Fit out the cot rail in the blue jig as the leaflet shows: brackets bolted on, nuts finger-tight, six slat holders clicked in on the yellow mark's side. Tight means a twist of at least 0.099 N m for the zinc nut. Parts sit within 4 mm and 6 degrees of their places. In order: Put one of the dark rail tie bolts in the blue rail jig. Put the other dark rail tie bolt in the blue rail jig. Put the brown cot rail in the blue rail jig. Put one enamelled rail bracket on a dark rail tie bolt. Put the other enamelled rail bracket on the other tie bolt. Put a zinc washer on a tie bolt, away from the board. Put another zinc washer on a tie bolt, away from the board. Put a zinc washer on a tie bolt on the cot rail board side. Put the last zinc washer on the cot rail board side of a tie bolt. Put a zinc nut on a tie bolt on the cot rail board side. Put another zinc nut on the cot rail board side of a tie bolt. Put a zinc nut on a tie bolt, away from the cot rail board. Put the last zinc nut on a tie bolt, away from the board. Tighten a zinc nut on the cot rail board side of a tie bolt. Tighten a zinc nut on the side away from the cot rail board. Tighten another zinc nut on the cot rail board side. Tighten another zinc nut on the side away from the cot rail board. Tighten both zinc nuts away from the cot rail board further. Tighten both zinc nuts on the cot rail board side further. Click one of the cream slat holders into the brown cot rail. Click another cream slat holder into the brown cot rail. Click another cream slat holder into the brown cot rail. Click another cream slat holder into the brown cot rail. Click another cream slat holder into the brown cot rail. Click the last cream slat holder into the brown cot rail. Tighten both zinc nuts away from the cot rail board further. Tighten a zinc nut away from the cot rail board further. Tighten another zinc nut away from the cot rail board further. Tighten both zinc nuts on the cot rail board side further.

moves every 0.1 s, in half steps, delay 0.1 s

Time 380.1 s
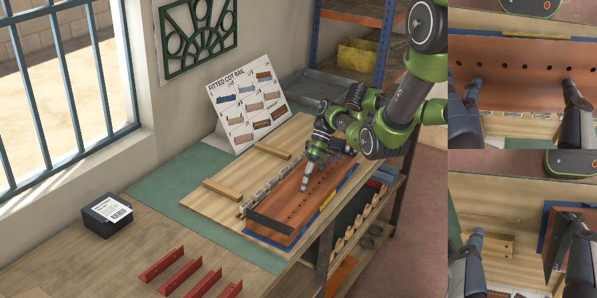C533 R622734632507599508458510410126t500425646i512576646m488604628e675666557 L572739574499600501439500421126t500576645i512397628m488424646e599660506

R466510496496432498500
R479512492498452498500
hold
hold
hold
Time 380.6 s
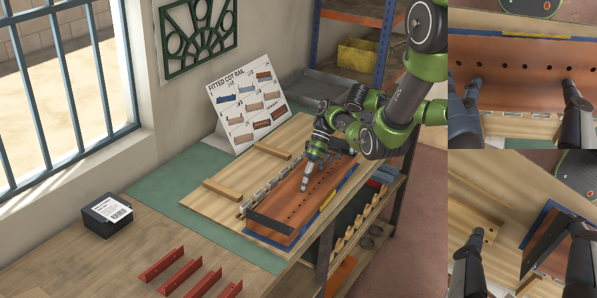C533 R616735632506599508494509401126t500425646i512575646m488604628e677666556 L572739574500600500439500421126t500576645i512397628m488424646e599660506

hold
R494502495
R489504491500502500500
R493502487502516502500
R504500486502530502500
R510496487504542504500
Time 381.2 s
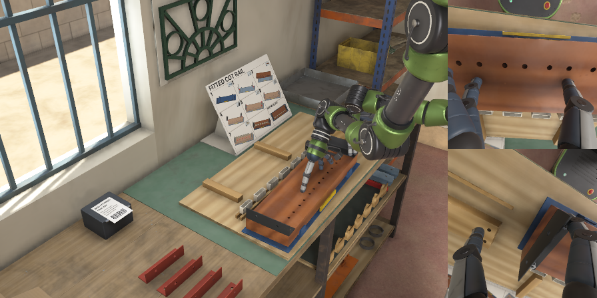C533 R615736631506599508490509401126t500425646i512573647m488604628e677666556 L572739574500600500439500421126t500577645i512397628m488424646e599660506

R509496491504546504500
R508496497504550504500
R510496503504550504500
R515498506504550504500
R523498507504550504500
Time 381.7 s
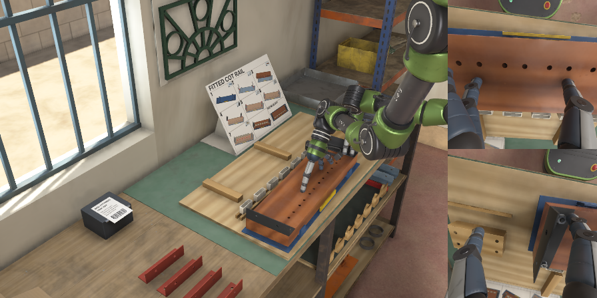C533 R618735629506600508458510410126t500425646i512578645m488604628e675666557 L572739574499600501439500421126t500577645i512397628m488424646e599660506

R532498506504550502500
R534496504504546502500
R525486509502522500500
R512476515500498498500
R501472512500494498500
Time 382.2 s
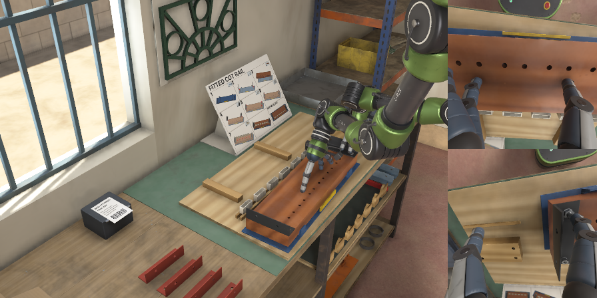C533 R623734631505600508435510425126t500425646i512580644m488604628e674666558 L572739574500600500439500421126t500576645i512397628m488424646e599660506

R493472505502502498500
R490474499502512500500
R490478497502514500500
R494484497
R498492498500506500500
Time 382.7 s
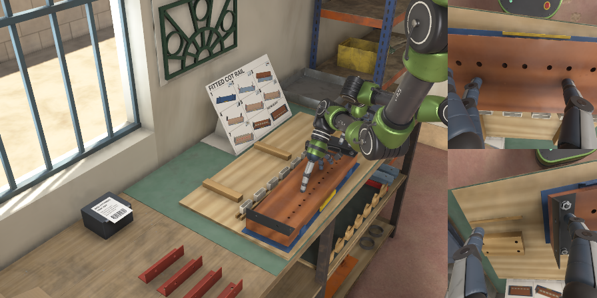C533 R622729632506599508432510427126t500425646i512574647m488604628e673666559 L572739574500600500439500421126t500576645i512397628m488424646e599660506

hold
R500498498
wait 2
R499488492498492502500 L501478494
R498478486493484505500 L497446490
R499482478489472507500 L482430464
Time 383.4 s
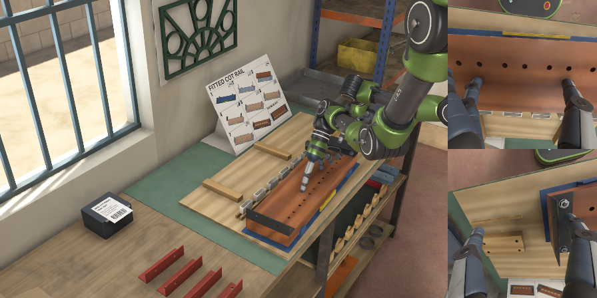C533 R622728632506600508432510427126t500425646i512574647m488604628e673666559 L572738574500600500439500421126t500576645i512397628m488425647e599660506

R499496474487464509500 L466434430500498500500
R501522474489468507500 L448458391500494500500
R500542478493478505500 L436478368500492500500
R500538486 L428490357498492500500
L426494355498492500500
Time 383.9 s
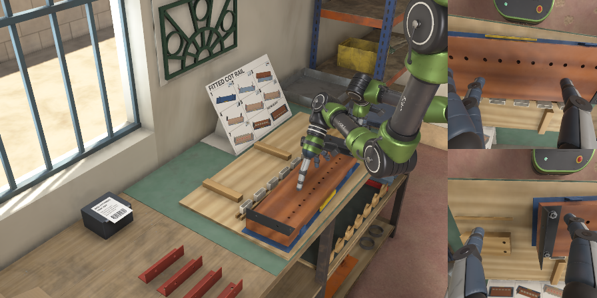C533 R621729627500600501448501415126t500425646i512574647m488604628e677666555 L565727559500600501441501419126t500574646i512397628m488428648e600664490

L426496355498492500500
R500502498 L428496355500492502500
L428496355500492502500
L428496355498492502500
L428500357498492502500
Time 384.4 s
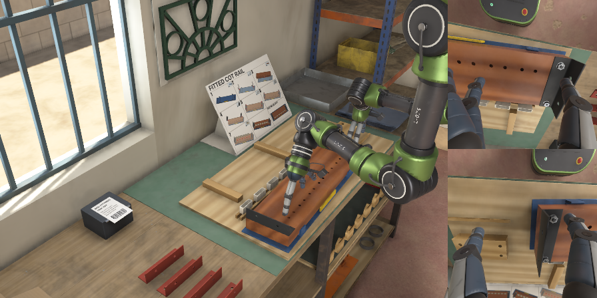C533 R621732627500600500449500414126t500425646i512574647m488604628e677666555 L549726529501600501446501416126t500574646i512397628m488429648e606666471

L429508361498492502500
L443526385
L458540413
L476536449
hold
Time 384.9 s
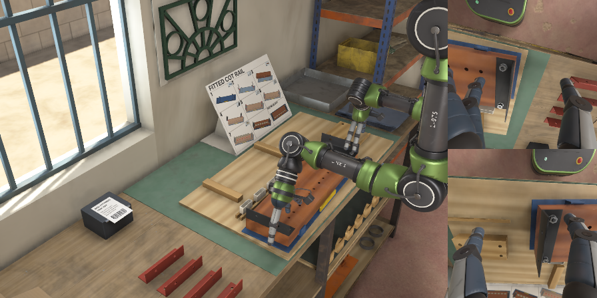C533 R621732626500600500449500414126t500425646i512574647m488604628e677666555 L536729502501600501450501414126t500574646i512397628m488429648e613666466

hold
hold
L502500498500500502500
hold
hold
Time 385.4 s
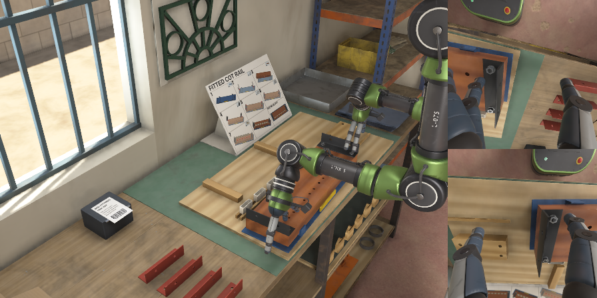C533 R621732626500600500449500414126t500425646i512574647m488604628e677666555 L534732499500600500450500414126t500574646i512397628m488429648e614666466

Lt500511495i500511509m500501499
Lt500511494i500523515
Lt500510495i500523515
Li500519511m500504499
Lm500505500
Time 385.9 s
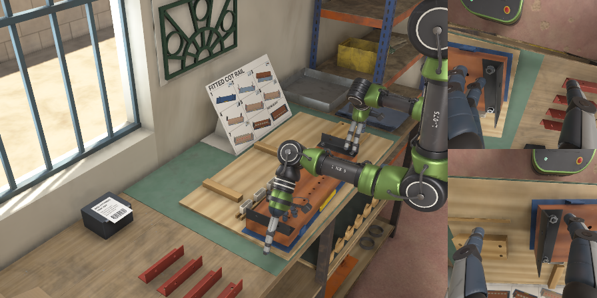C533 R621732626500600500449500414126t500425646i512574647m488604628e677666555 L534732499500600500450500414126t500584641i512414640m488430647e614666466

Lm500506500
Lm500508500
Lm500508500
Lm500508499
Lm500506499
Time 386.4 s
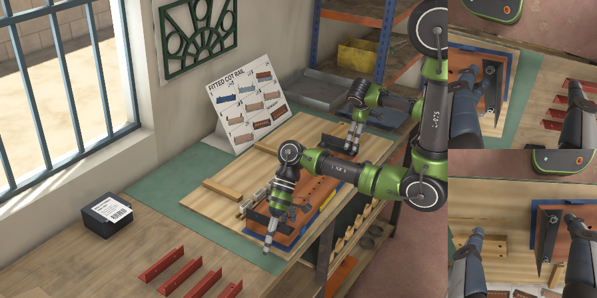C533 R621732626500600500449500414126t500425646i512574647m488604628e677666555 L535732499500600500450500414126t500586640i512424646m488440647e614666466

hold
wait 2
Rt500489495i500497500m500495505
Ri500495500m500483512
Rt500491495i500495500m500477516
Ri500493500
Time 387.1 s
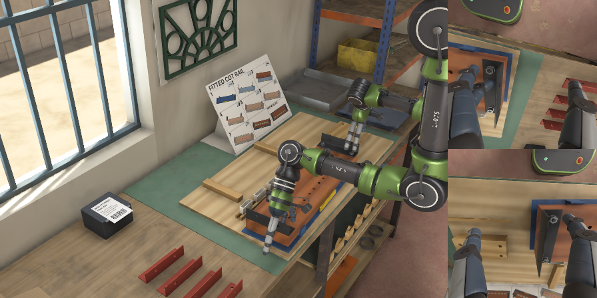C533 R621732626500600500449500414126t500417643i512571647m488599632e677666555 L534732499500600500450500414126t500586640i512424646m488446647e614666466

Ri500492501m500485508
Ri500492500
Ri500492500m500495502
Ri500492500
Ri500494499
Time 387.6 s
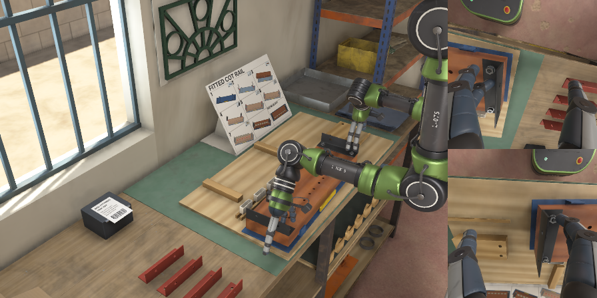C533 R621732626500600500449500414126t500415640i512560647m488577646e677666555 L534732499500600500450500414126t500586640i512424646m488446647e614666466

hold
hold
hold
R498502502500490500500 L506502497500490500500
R491504505500478500500 L511506493500478500500
R485510508498464500500 L519510490500464500500
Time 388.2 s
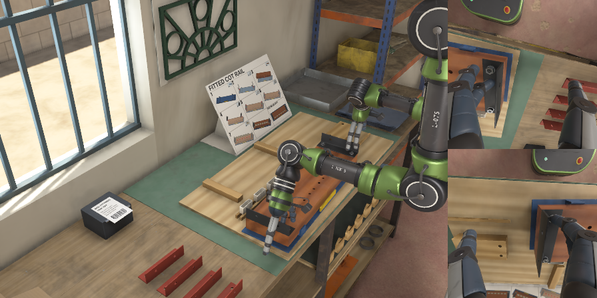C533 R621732627500600500450500413126t500415640i512554646m488576646e677666555 L535732499500600500451500413126t500586640i512424646m488446647e614666466

R481512512500456500500 L521512488500456500500
R481512512500454500500 L523512489500456500500
R485512510500460502500 L519512488500460500500
R489516507500472502500 L515516492500472500500
R496520504500484502500 L509520495500484500500
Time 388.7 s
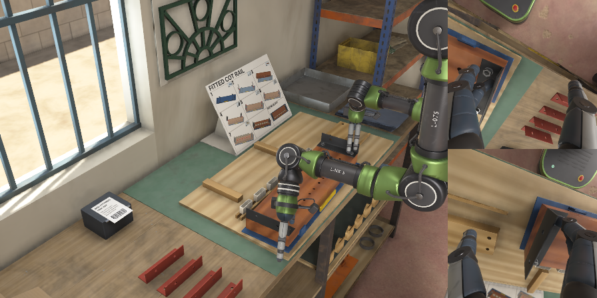C533 R617735629500600500477500403126t500415640i512554646m488576646e677666555 L539735497500600500477500403126t500586640i512424646m488446646e613666466

R498516500 L504518496
Ri500498501 L502510498m500502501
Lm500503501
Ri500497502 Lm500504502
Ri500496502 Lm500504502
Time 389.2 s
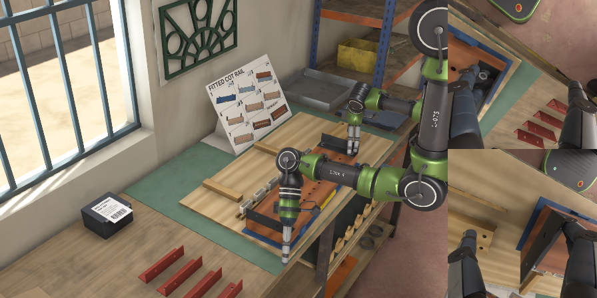C533 R616737629500600499484499401126t500415640i512555646m488576646e677666556 L540737497500600501484500401126t500586640i512424646m488445646e613666467

Ri500496502 Lm500505502
R502504500 Li500505500m500496502
Ri500496501 Li500507501
Ri500495500 Li500507501m500496502
Ri500495499 Li500510502m500494501
Li500513503m500491500
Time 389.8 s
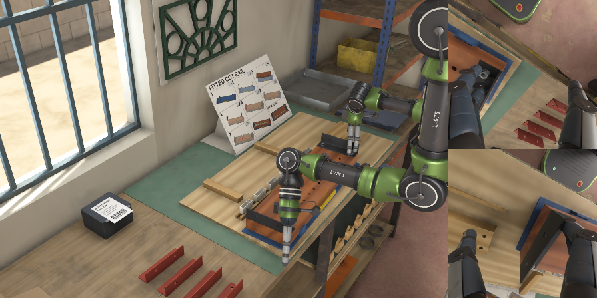C533 R616737629499600498484498401126t500415640i512554647m488576646e677666556 L540737497500600501484501401126t500586640i512428646m488444649e613666466

Ri500495499 Li500515503m500486498
Li500517503m500481495
Li500519503m500475492
Ri500495502 Li500520503m500474492
Ri500495503 Li500522503m500475491
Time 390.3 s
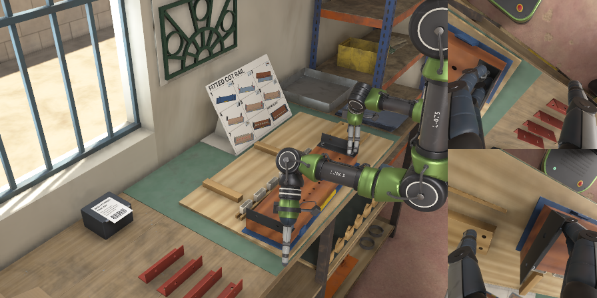C533 R616737629499600499484499401126t500415640i512554645m488576646e677666556 L540737496500600502484502401126t500586640i512434647m488442650e613666466

Ri500495504 Li500524503m500475491
Li500524503m500475491
Ri500496502
hold
Ri500507501m500494501
Ri500503502m500493501
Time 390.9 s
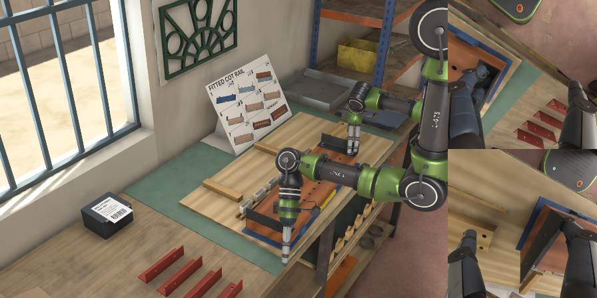C533 R616737629499600498484498401126t500415640i512554648m488576646e677666556 L540737496500600502484502401126t500586640i512434646m488441649e613666467

Ri500501502m500493501
Ri500502502m500492501
Ri500504501m500490501
Ri500507500m500488501
Ri500512498m500486502
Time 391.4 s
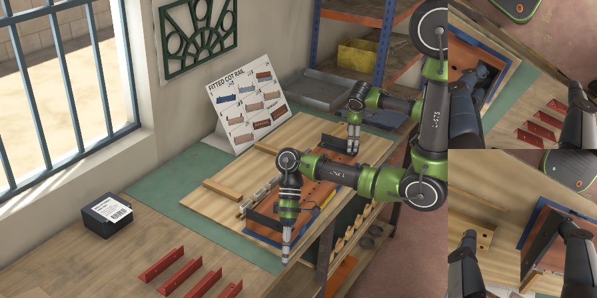C533 R616736630499600498485498401126t500415640i512556651m488567647e677666556 L540737496500600502484502401126t500586640i512434646m488441649e613666467

Ri500517496m500484501
Ri500522494m500482502
Ri500526491
Rm500482502
hold
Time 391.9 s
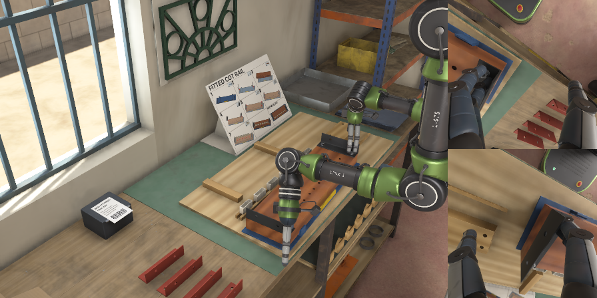C533 R616736630499600498485498401126t500415640i512557651m488563646e676666556 L540737496500600502484502401126t500586640i512434646m488441650e613666467

Ri500526491
hold
hold
R517508492504530498500 L487506507496530502500
R532508485504558498500 L471506511496558502500
R541508478502580498500 L462506518496580502500
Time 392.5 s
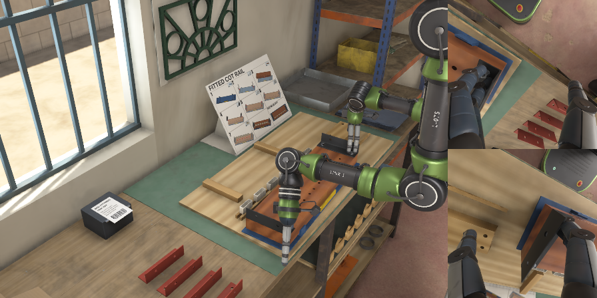C533 R617737630499600498482498402126t500415640i512558650m488564646e677666556 L539737497500600502481502402126t500586640i512435646m488441650e613666467

R543508473502588498500 L459506524496586502500
R540508468502590496500 L463506528496588502500
R536508464502590496500 L466506532498590502500
R531506459503590494500 L472506537498590504500
R525506459503586494500 L478506538498586504500
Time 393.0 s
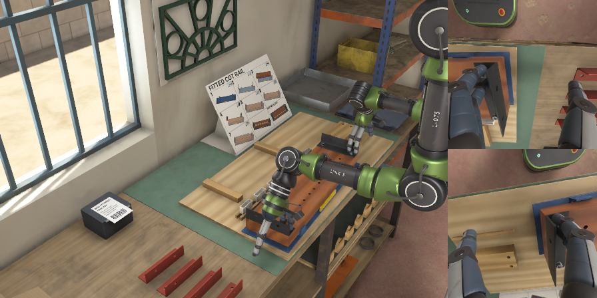C533 R625737625498600498429498429126t500415640i512557650m488564646e676666556 L531737501502600501429502430126t500586640i512435647m488442650e613666467

R516504466503566494500 L486502531498564504500
R509500477500540496500 L494500517498540504500
R503500488500520496500 L499500508500520504500
hold
hold
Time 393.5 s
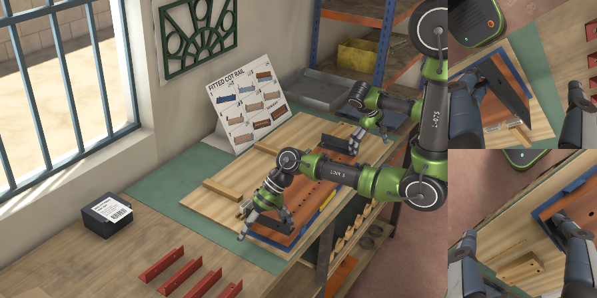C533 R629736619499600499407498464126t500415640i512557650m488564646e676666556 L527737507501600500406501465126t500586640i512435646m488442650e614666466

hold
Li500496501m500496496
Li500498502m500491494
L502502496i500501503m500491494
Li500499502m500491494
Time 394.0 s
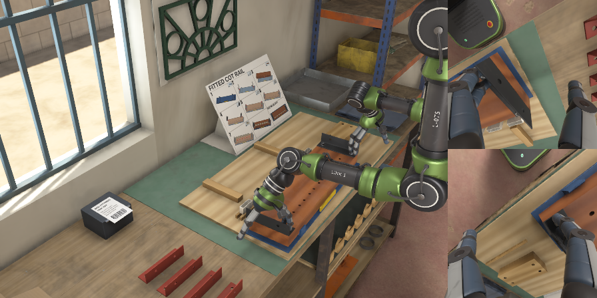C533 R629736619499600499406499466126t500415640i512558650m488564646e676666556 L527736507500600500406500466126t500586640i512433647m488442648e614666466

Li500495500m500493495
Li500489497m500497497
Li500482492m500500501
hold
Li500498498m500507506
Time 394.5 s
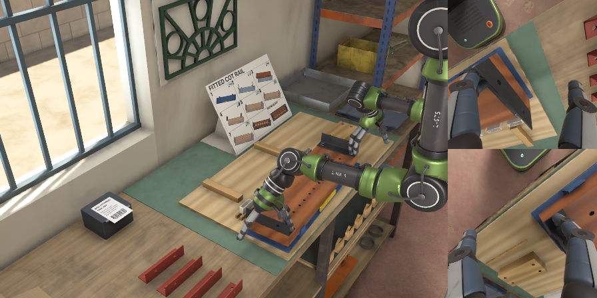C533 R629736619499600499406499466126t500415640i512558650m488564646e676666556 L527737507500600500406500466126t500586640i512425647m488437642e614666466

Li500505502m500509506
Li500507503m500509506
Lm500511505
Lm500507502
Lm500503499
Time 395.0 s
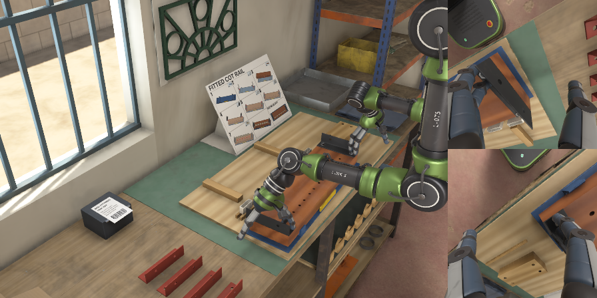C533 R629736619499600499406499466126t500415640i512558650m488564646e676666556 L527736507500600500406500466126t500586640i512424645m488444650e614666466

Ri500509494m500503501 Lm500496496
Rm500500503 Lm500491494
Rm500497504 Lm500491494
Ri500509494m500498503 Lm500490494
Ri500508494m500504501 Lm500488495
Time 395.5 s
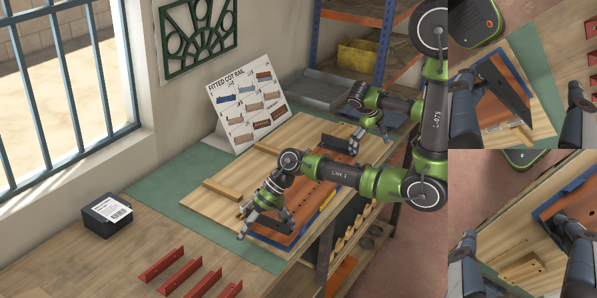C533 R629736619499600499406499466126t500415640i512559647m488564648e676666556 L527737507500600500406500466126t500586640i512424646m488443646e614666466

Rm500511498 Lm500489498
Lm500498503
Lm500507506
Ri500493506m500514494
Ri500491506m500517492 Lm500516505
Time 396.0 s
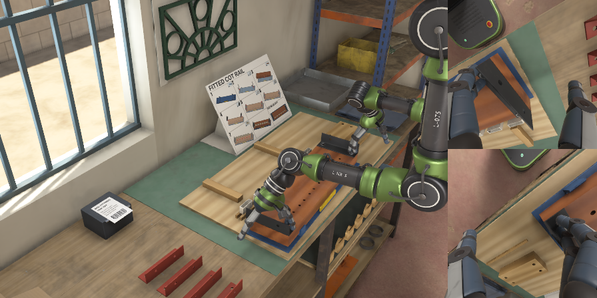C533 R629736619499600499406499466126t500415640i512561642m488567650e676666556 L527737507500600500406500466126t500586640i512424646m488433644e614666466

Ri500491506 Lm500519504
Ri500490505m500511494 Lm500520502
Ri500501502m500499500 Lm500513500
Ri500508499m500495503 Lm500505498
Ri500514496m500493504 L500500498m500493497
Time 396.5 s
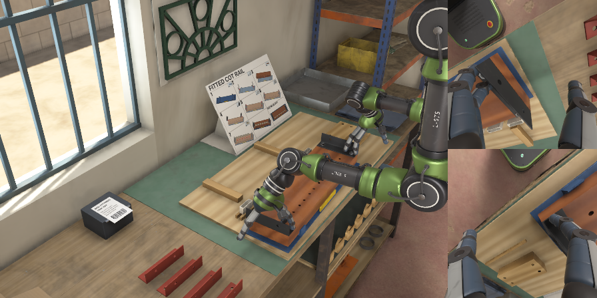C533 R629736619500600499406499466126t500415640i512552649m488584641e676666557 L527736507500600500406500466126t500586640i512424646m488452649e614666466

R500494502500494500500i500514494m500495503 L500492496500494500500m500482495
R497484506500486500500i500512494 L503484492500486500500m500482497
R490476517502466500500i500512494 L510476483500466500500m500492500
R487476525502448500500i500504498m500499500 L515476474500448500500m500500501
R482480530502432500500i500495502 L524480466500432500500m500504502
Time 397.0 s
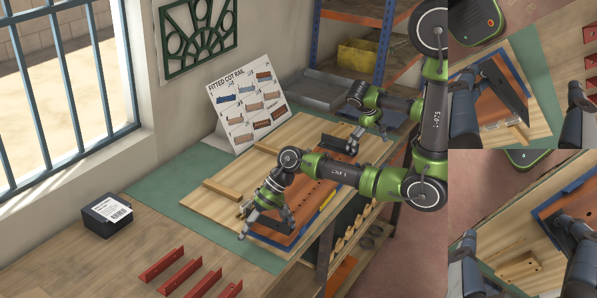C533 R628735620500600499409499459126t500415640i512567643m488577646e676666556 L527735506500600500409500459126t500586640i512424646m488437645e614666466

R476486532500424500500i500492504 L528488465500424500500
R473492529500426500500i500492503 L530494469498424500500
R473496525502432500500i500495502 L527498475498432500500
R482498516502454500500 L520498484498454500500
hold
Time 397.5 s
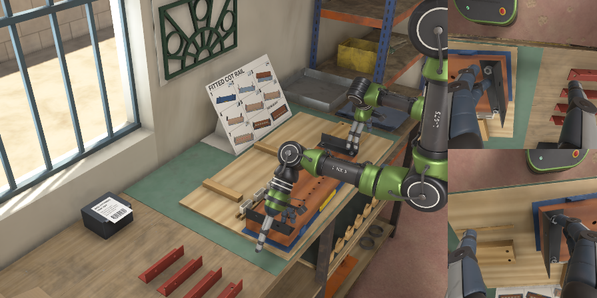C533 R623732627500600499441499419126t500415640i512560646m488576645e677666556 L533732500500600500441500419126t500586640i512424646m488440647e614666466

hold
hold
hold
hold
hold
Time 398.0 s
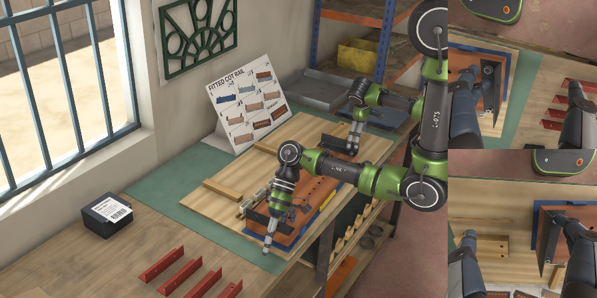C533 R622732628500600500450500413126t500415640i512559646m488576645e677666555 L534732499500600500450500414126t500586640i512424646m488441647e614666466

hold
R502500498
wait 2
R502500498i500504502
hold
Ri500505501
Ri500507500
Ri500508499
Ri500508499
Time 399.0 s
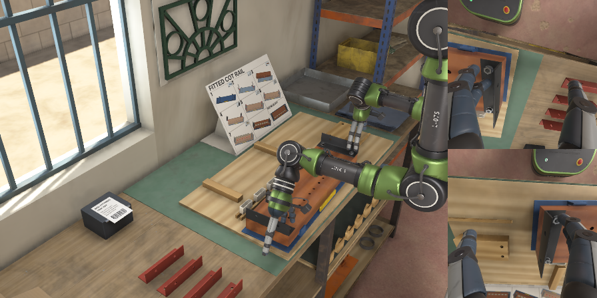C533 R622732627500600500450500414126t500415640i512567648m488576645e677666555 L534732499500600500449500414126t500586640i512424646m488441647e614666466

Ri500506498
Ri500504499
hold
hold
Lm500505500
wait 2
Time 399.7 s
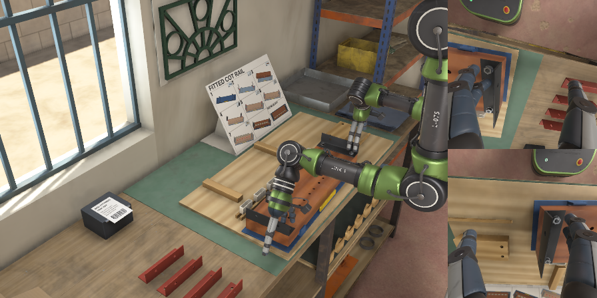C533 R622732627500600500450500414126t500415640i512575646m488576645e677666555 L534732499500600500449500414126t500586640i512424646m488441647e614666466

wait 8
L502500498
hold
hold
Ri500494500
Ri500494501
Ri500493501 L502498500
Ri500492501
Ri500492500
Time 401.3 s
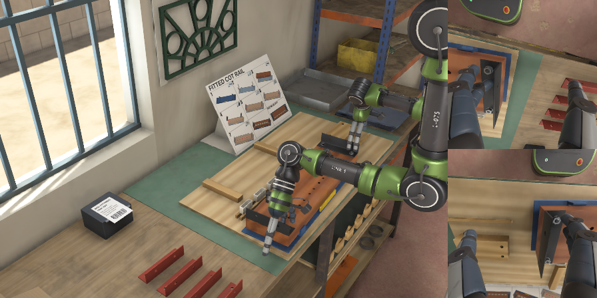C533 R622732627500600500450500414126t500415640i512569647m488576645e677666555 L534732499500600500449500414126t500586640i512424646m488445647e614666466

Ri500492500
Ri500492499
Ri500493499 L502500498
hold
hold
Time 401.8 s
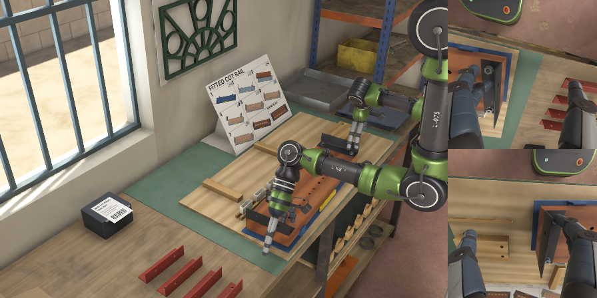C533 R622732627500600500450500414126t500415640i512557647m488576645e677666555 L534732499500600500449500414126t500586640i512424646m488445647e614666466

hold
R496510502500492502500 L504508496500490500500
R492520503500484502500 L509518495500484500500
R490528503500484502500 L509528495502482500500
R494528501 L506530497
R498520500500494500500 L504522498
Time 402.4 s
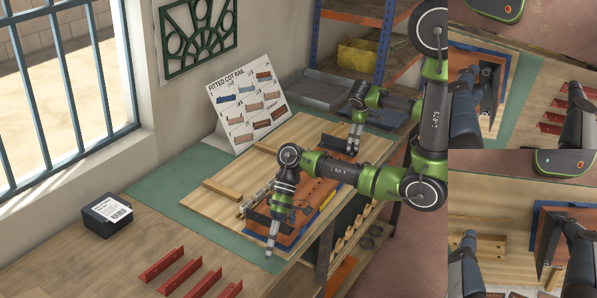C533 R621735628500600500455499410126t500415640i512554646m488576645e677666556 L535735498500600500456500410126t500586640i512424646m488445647e614666466

L502510498500498500500
Ri500500501
L502502498m500501500
Ri500500502 Lm500502501
Lm500503501
Li500506501m500496502
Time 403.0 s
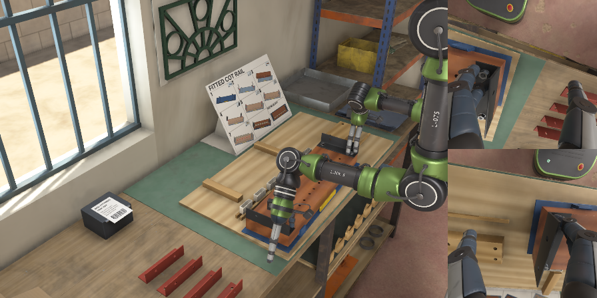C533 R620737628499600499458499409126t500415640i512554647m488576645e676666556 L535737498500600501458501409126t500586640i512424646m488445646e613666466

Li500508502m500497503
Li500508502m500498503
Ri500500499 Li500510502m500496502
Ri500500498 Li500511502m500491500
Ri500501497 Li500511502m500485498
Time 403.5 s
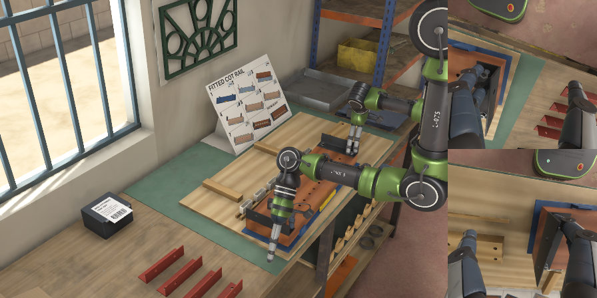C533 R620737628499600499458498409126t500415640i512554647m488576645e676666556 L536737498500600502458502409126t500586640i512431647m488445650e613666466

Li500512501m500479494
Ri500501499 Li500513501m500474491
Ri500501501 Li500514502m500475490
Ri500501503 Lm500475489
Ri500496504 Li500509502m500488495
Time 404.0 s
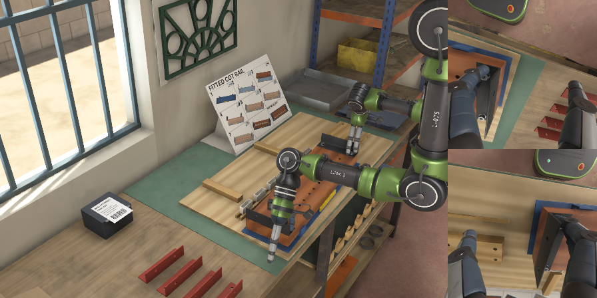C533 R620737628500600499458499409126t500415640i512554645m488576645e677666556 L536737498501600501458501409126t500586640i512439647m488420643e613666466

Ri500494504 Lm500503503
Ri500495504 Lm500511506
Ri500496503 Lm500513507
Ri500505501m500493501
Ri500506501m500491502
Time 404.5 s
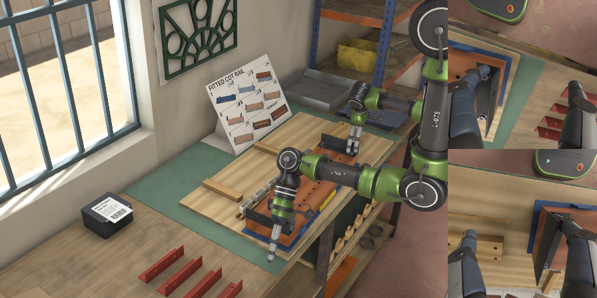C533 R620737628499600498458498409126t500415640i512553649m488576645e676666556 L536737498501600501458501409126t500586640i512439647m488423645e613666466

Ri500508500m500491502 Li500508501
Ri500510499m500490501
Ri500513498m500489501
Ri500516497m500488501
Ri500518496m500486501
